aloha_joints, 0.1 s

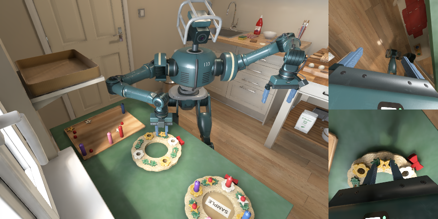R joints 86 51 -87 113 -92 91 62, 420 -205 41, 0 0 -100, 1 100 0, 37. L joints -21 126 34 101 124 -91 28, 408 349 236, 0 0 -100, 0 -100 0, 110. Torso joints 265. Base. Camera 1138 -190 705, -82 0 -58, 0 100 -1
[-0.374, 2.193, 0.586, 1.757, 2.158, -1.582, 0.488, 1.00, 1.497, 0.897, -1.515, 1.967, -1.609, 1.584, 1.081, 0.34, 0.265, 0.000, 0.000, 0.000]

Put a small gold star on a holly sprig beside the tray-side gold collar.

[-0.374, 2.193, 0.586, 1.757, 2.158, -1.582, 0.488, 1.00, 1.491, 0.897, -1.518, 1.967, -1.616, 1.578, 1.080, 0.27, 0.265, 0.000, 0.000, 0.000]
